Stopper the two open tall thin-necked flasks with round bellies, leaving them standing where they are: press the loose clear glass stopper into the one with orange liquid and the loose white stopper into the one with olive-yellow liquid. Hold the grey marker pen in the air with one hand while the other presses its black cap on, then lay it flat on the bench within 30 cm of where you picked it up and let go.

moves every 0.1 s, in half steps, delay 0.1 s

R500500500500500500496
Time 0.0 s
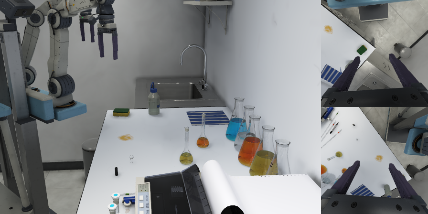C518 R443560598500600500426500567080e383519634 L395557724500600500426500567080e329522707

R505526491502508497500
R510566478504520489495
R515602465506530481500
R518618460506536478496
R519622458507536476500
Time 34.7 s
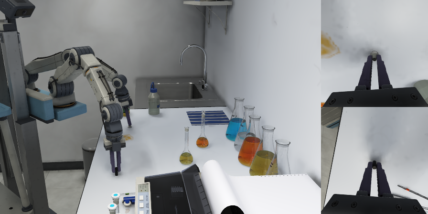C518 R453666539500600500593500536011e418557584 L456666668517598503480500598012e381572682

hold
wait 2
R499464518500498500500 L499470502494494503500
R500432541500496500500 L499442502488488505500
R498428577500492500500 L501430503479480509500
R495452605500488500500 L501444503473476512500
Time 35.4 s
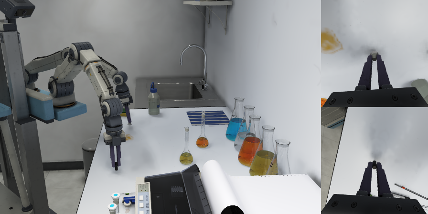C518 R452658544500600500593500538011e416549589 L456659668515599499474505596012e380568684

R496480624500486500500 L502458504469472514500
R497494631500486500500 L503464506466472515500
R496500633502486501500 L504466509466472515500
R495504635502486501500 L506466510466470515500
R495502635502484501500 L506466513466470515500
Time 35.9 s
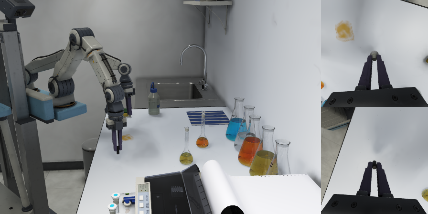C518 R451656572500600500588500547011e415537604 L457651670507597477453523585012e382569692

R495502635501486498500 L506466513467470514500
R496502633501486498500 L507468516467470514500
R496504633501486498500 L509468517467470514500
R496504633502486501500 L509468517466472515500
R496504633502486501500 L509468517466472515500
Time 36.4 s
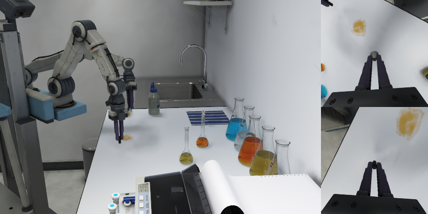C518 R450657601500600499583500556011e414531619 L459644673505589455433536565012e384572701

R494502632502486501500 L506466517466472515500
R494502632502486501500 L504464518466470515500
R496502633503486499500 L502464517466470515500
R495504635503486499500 L500464516467470514500
R496506633501484498500 L498464515467470514500
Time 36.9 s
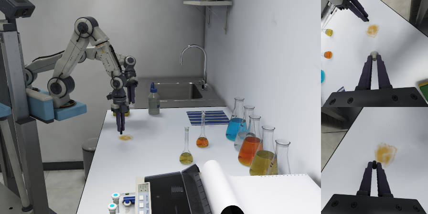C518 R449657629500600500576500565011e415529634 L459636676508576435417541538012e383572710

R494510632500486500500 L496462516467470514500
R496528620502486501500 L491462516466470515500
R496544604502490501500 L489462515466470515500
R498540568503492499500 L488464514466472515500
L488464514469472514500
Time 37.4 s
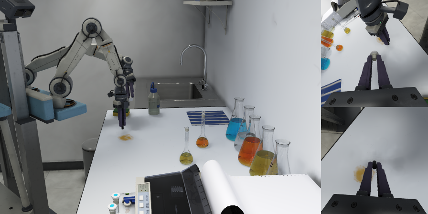C518 R448663653500600499570501571011e419532648 L458628680517559421408538509012e379565716

L486464513469472514500
R500502500500500500500 L484462512467470514500
L484464512466470515500
R500500500 L484464512466470515500
L482466511466472515500
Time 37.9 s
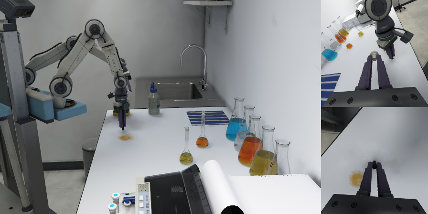C518 R448664654500600500570500572011e420533649 L455621682530541414406526480012e374558720

L481466512467472514500
L480466511467472514500
L481466512469470514500
L481468512468470516500
L481470512469472514500
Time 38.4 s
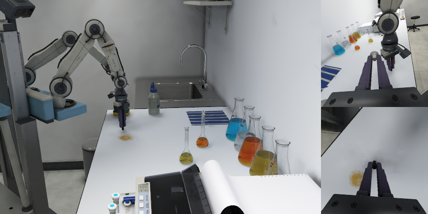C518 R448664654500600500570500572011e420533649 L451614685546524414411509455012e369551722

L488478509476482510500
L493488505488490505500
hold
hold
hold
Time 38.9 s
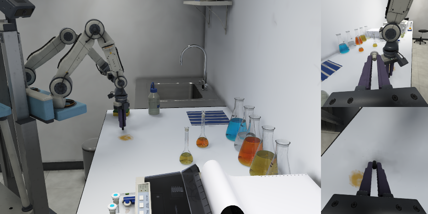C518 R448664654500600500570500572011e420533649 L449611686552518416415500447012e366548722

hold
R500506500
R500512500
R500514500
R500510500
hold
R500502500500500500523
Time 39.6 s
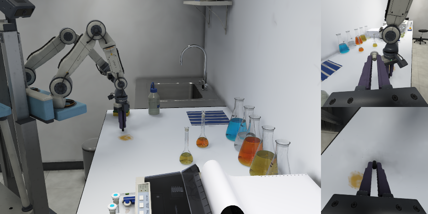C518 R448666654500600500570500572011e422534649 L449611686552518416415500447012e366548722

hold
hold
hold
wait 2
R499468502505498498500
R501442503509496496503
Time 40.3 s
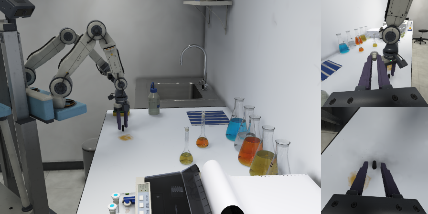C518 R448666654500600500569500572034e421533649 L449611686552518416415500447012e366548722

R502436505517494494500
R502452508522490494500
R504466509526488491500
R504470509527488490500
R503468511529488489500
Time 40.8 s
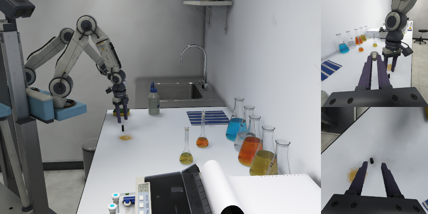C518 R448655656505599516564485575037e411527642 L449611686552518416415500447012e366548722

R505466512532486488503
R507462516536484486500
R506458517539482483500
R508456518539482483500
R508454518542482483500
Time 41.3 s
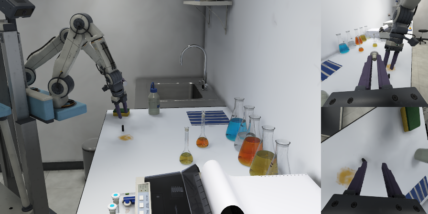C518 R449647659511590542553459574040e407525636 L449611686552518416415500447012e366548722

R508454518541482484500
R506454517541482484503
R506454517541482484500
R505452516541482484500
R505452516541482484500
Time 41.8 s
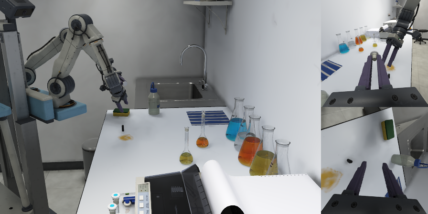C518 R450637663513572569538432563043e409527629 L449611686552518416415500447012e366548722

R505452516541482484500
R504452518541482484500
R504452518541482484504
R502452517541482484500
R503452515541482484500
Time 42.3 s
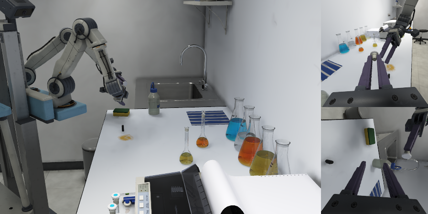C518 R451627667509546588522413544047e416531622 L449611686552518416415500447012e366548722

R501452514541482484500
R501452514541482484500
R500452516541482484500
R501452519541482484503
R501452526540484486500
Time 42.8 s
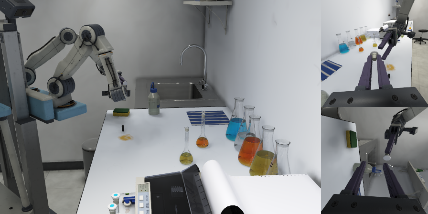C518 R452616670500517599507402517050e424538618 L449611686552518416415500447012e366548722

R499458530537484487500
R498470524526490491500
R499486513
hold
hold
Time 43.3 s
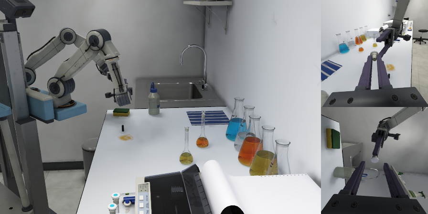C518 R451611674493500600500400500050e430542620 L449611686552518416415500447012e366548722

hold
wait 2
R499500530500500500496
R496498555500500500492
R495498566
R496498551
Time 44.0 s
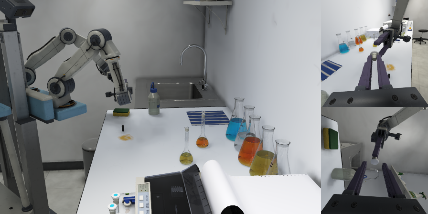C518 R451611681493500600501400500042e430542624 L449611686552518416415500447012e366548722

R499500530
R499500513
hold
R500500500501500498460
R500500500500500500460
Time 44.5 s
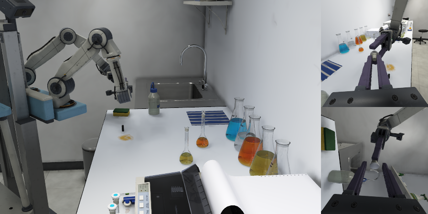C518 R451611685494500600500400500040e431541627 L449611686552518416415500447012e366548722

R500500500500500500460
hold
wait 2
L500500500500500500521
hold
hold
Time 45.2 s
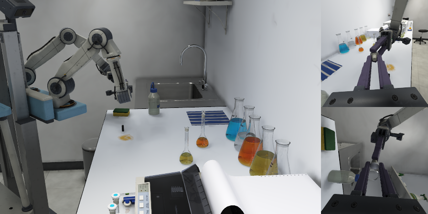C518 R451611685494500600500400500024e431541627 L449611686552518416415500447033e366548722

hold
R514500480494502499500 L498508496506504501500
R537502443484504496500 L492522491518510501500
R559504409473508491500 L488536481529516502500
R569508390464510491500 L489542471537518503500
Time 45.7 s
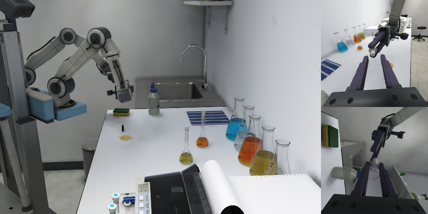C518 R456611677496508600498400508024e428540623 L448614685548525416413503451033e367548721

R572508385458514490500 L492544466541520505500
R573508383456514489500 L496542463541520505500
R573506383456514489500 L497542464541520505500
R573506383456514489500 L500542463541520505500
R573506383455514490500 L500540463542522503500
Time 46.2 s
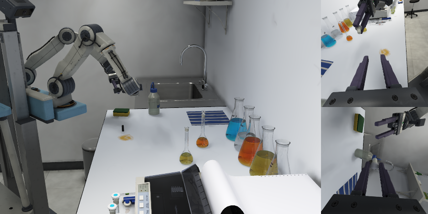C518 R472613653507538592492408538024e421536617 L447623677534551421406512467033e368547715

R574506381453516489500 L500540463542522503500
R574506381454516488500 L499540465542520503500
R574504381454514488500 L499540465541520505500
R573504380456514489500 L498540467541520505500
R574504378456514489500 L500540468541520505500
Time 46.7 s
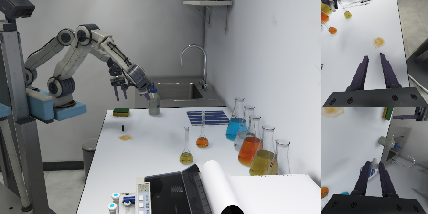C518 R488614627520565573491427568024e420537613 L447632669521574436402516487033e370549706

R574504378456514489500 L498538467541520505500
R574502378454514488500 L501536466542520503500
R574502378454514488500 L501538466542522503500
R574500378454514488500 L502538469542522503500
R575500377456516489500 L501538470541520505500
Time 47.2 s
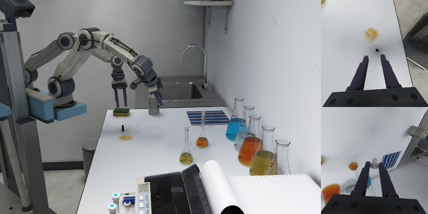C518 R504615601532583546493454588024e423541609 L447640662509591459401513507033e374554694

R575500377456516489500 L502538471541520505500
R573498376456514489500 L500540472541520505500
R573498376454514488500 L500540475542520503500
R571504379454514488500 L501544478539520504500
R569514383456514489500 L502554480537518503500
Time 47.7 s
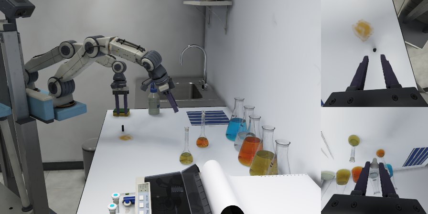C518 R520615575543589513500485599024e430550605 L447649656502599488403505525033e378565682

R555524407466510490500 L501552487529514502500
R533532445480506495500 L500534491
R513528477
hold
R500508500
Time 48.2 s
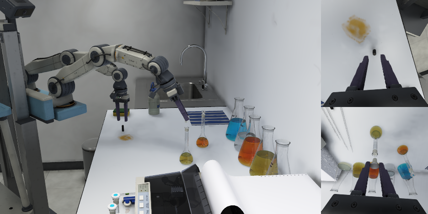C518 R527620563547588498505500600024e435558602 L448655654500600500405500531033e380573677

hold
hold
R502510501
R502518501
R502522501
R500520500
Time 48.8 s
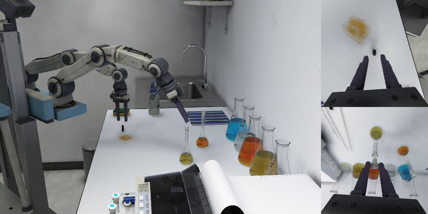C518 R527622563547588498505500600024e435558602 L448655654500600500405500531033e380573677

R500520500
R500520500
R500516500
R497510501500500500500
hold
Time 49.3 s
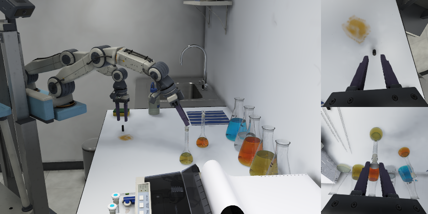C518 R528625563547588498505500600024e435558602 L448655654500600500405500531033e380573677

hold
hold
R500504500
R500498500
R502496501
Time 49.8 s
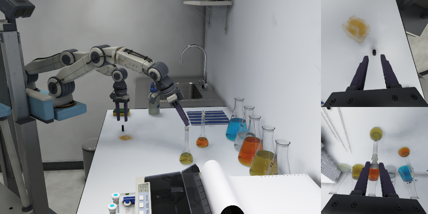C518 R528625563547588498505500600024e435558602 L448656654500600500405500531033e380573677

hold
hold
R502502501
R500510500
R500514500
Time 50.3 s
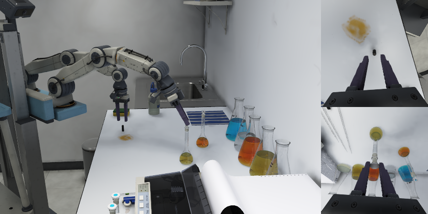C518 R528624563547588498505500600024e436559602 L448655654500600500405500531033e380573677

R500512500
hold
R500502500
hold
hold
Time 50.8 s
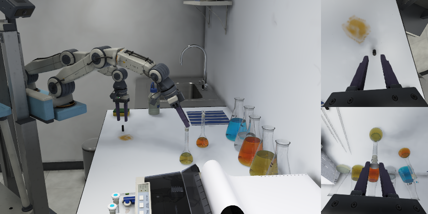C518 R528626563547588498505500600024e436559602 L448655654500600500405500531033e380573677

hold
R500508500
R500518500
R498528499
R497528501
